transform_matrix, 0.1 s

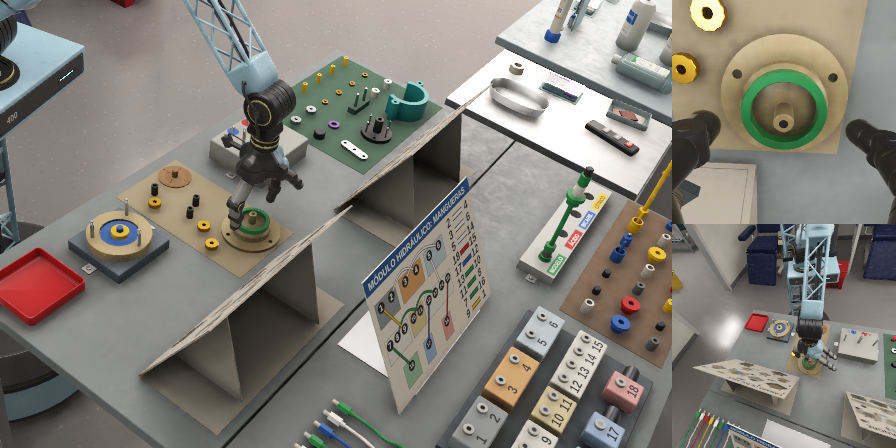R 733 18 77, 0 -1 -100, 26 97 -1, 101, tips 0 -63 176, 30 122 159, 0 61 178, -30 125 157. Base. Camera 1143 -1217 1239, -13 73 -67, 93 33 18
matrix: -0.966 0.259 -0.003 0.733 0.259 0.966 -0.009 0.018 0.000 -0.009 -1.000 0.077; gripper: 0.101; thumb: 0.000 -0.063 0.176; index: 0.030 0.122 0.159; middle: 0.000 0.061 0.178; ring: -0.030 0.125 0.157
base: 0.000 0.000 0.000

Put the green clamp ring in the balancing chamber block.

matrix: -0.966 0.259 0.002 0.733 0.259 0.966 -0.005 0.018 -0.004 -0.005 -1.000 0.076; gripper: 0.099; thumb: 0.000 -0.061 0.176; index: 0.030 0.125 0.157; ring: -0.030 0.124 0.157
